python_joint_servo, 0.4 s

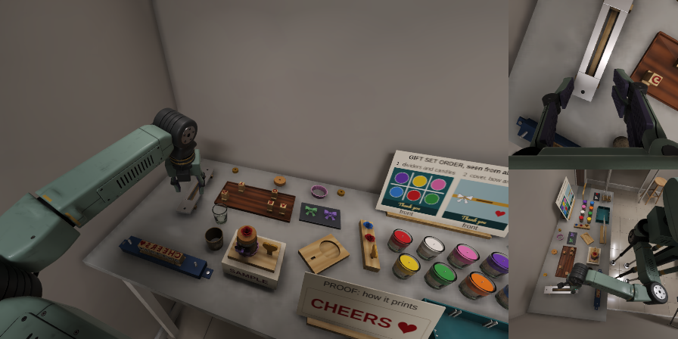R joints -97 99 80 107 93 87 -39, 624 376 91, 21 21 -95, 50 -86 -8, 57. Torso joints 618. Base. Camera 237 28 540, 74 26 -62, 33 -94 0
arm.servo_j([-1.701, 1.724, 1.403, 1.860, 1.622, 1.512, -0.687])
arm.gripper.move(0.057)
torso.move(0.618)
base.move(0.000, 0.000, 0.000)

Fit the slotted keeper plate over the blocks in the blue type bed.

arm.servo_j([-1.523, 1.726, 1.447, 1.569, 1.541, 1.573, -0.306])
arm.gripper.move(0.060)
